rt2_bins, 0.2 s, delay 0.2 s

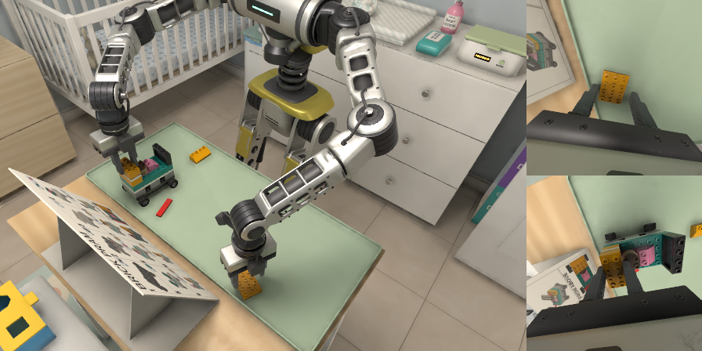R 542 -50 129, 1 0 -100, -100 -3 -1, 31. L 498 362 41, 0 0 -100, -96 27 0, 56. Base. Camera 789 657 787, -52 -48 -71, -71 71 4

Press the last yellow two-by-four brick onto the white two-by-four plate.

0 128 128 125 128 128 128 206 128 128 128 128 128 128 126 128 128 128
